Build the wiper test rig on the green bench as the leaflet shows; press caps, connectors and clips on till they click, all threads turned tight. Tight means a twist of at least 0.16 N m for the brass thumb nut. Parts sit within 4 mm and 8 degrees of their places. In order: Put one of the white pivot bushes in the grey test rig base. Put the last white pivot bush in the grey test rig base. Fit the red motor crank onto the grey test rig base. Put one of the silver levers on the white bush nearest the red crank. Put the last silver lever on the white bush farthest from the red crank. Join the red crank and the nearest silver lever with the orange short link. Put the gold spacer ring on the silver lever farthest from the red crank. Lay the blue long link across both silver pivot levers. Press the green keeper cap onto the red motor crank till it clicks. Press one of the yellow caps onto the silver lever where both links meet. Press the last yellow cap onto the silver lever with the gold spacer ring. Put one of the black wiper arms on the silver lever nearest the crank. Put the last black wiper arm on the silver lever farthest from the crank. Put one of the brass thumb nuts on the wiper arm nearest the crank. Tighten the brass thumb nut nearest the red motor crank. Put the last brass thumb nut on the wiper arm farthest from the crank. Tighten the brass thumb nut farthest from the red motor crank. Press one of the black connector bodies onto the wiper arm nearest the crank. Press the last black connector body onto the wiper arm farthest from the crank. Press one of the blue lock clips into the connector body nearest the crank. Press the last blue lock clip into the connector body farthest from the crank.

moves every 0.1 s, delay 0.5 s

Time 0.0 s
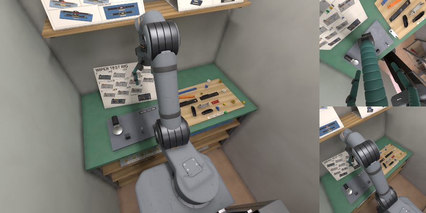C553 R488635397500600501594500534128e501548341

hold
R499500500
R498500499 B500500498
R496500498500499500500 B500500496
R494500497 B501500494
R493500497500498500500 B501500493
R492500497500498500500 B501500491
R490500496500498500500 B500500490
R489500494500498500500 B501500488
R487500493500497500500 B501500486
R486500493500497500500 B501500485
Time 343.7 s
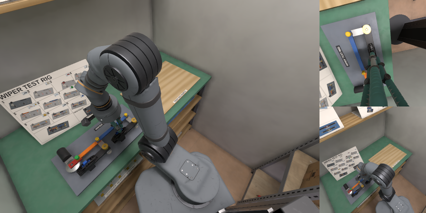C553 R452650331504600507598497482013e487539302

hold
R500503500
R500507500
R500508500
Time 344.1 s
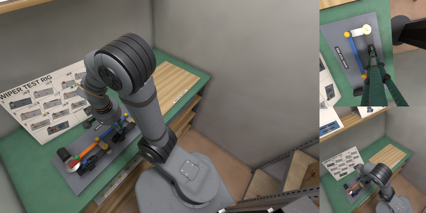C553 R452653331504600507598497482013e485540303

R501509501
R500511501
R500512501
R500513501500500499500
R500512500
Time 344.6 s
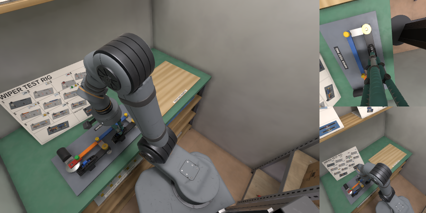C553 R451654331504600507598497482013e484540303

R500507500
R499501500
R499496500
R500492500
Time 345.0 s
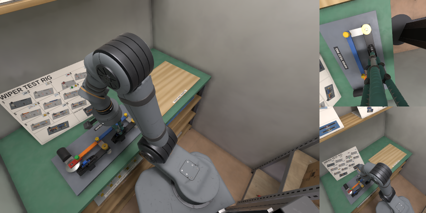C553 R451655332503600507598498482013e483540304

hold
R500497500
hold
hold
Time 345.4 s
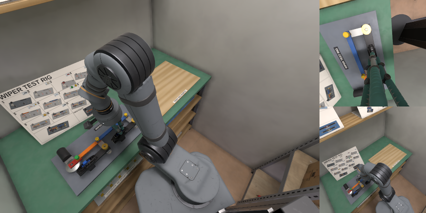C553 R452654331504600507598497482013e485540303

hold
R500503500
R500507499
R500506499500499500500
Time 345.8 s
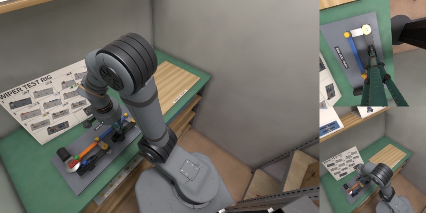C553 R452652331504600507598497482013e486540303

R500502500500499500510
hold
hold
hold
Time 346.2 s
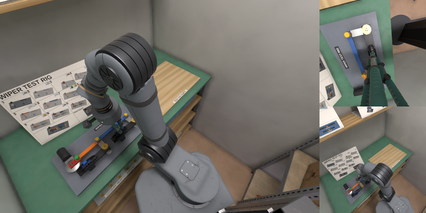C553 R452653331504600507598497482013e485540303

hold
hold
R501494500
R501485499
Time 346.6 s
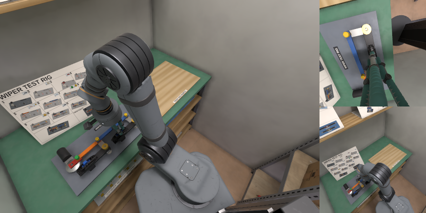C553 R452655331504600507598497482022e484540303

R504472497499500501500
R507462493498500501537
R513458488497500501500
R517459483496500502500
R518465482496500502500
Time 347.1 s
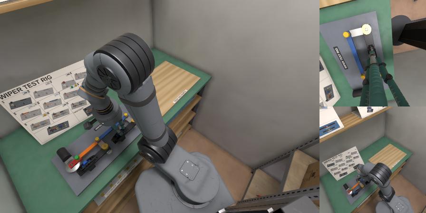C553 R452654331504600507598497483023e485540303

R517472484497500501500
R512482489
R507490493498501499500
R503495496
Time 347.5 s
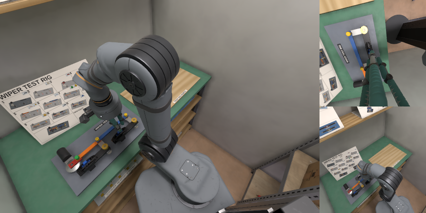C553 R455638328502600505598499483027e498538297

hold
hold
hold
hold
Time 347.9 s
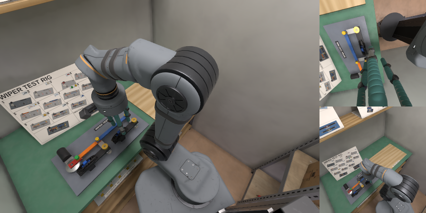C553 R462626322498600502599502483060e511539290

hold
hold
hold
hold
